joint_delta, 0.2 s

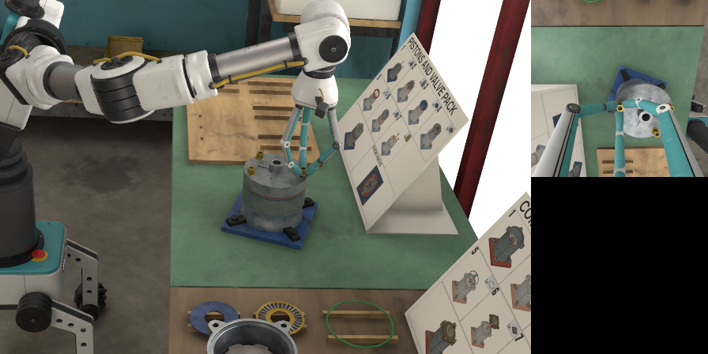R joints 142 57 -106 55 -82 110 30, 663 -493 131, 0 0 -100, -84 54 0, 8, tips 0 -9 199, 10 6 199, -9 6 199. Torso joints 120. Base. Camera 353 -1747 908, 16 83 -53, 99 -13 9

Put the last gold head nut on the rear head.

R503502499507497498913492t500510497i486493495m513491495 B500500500
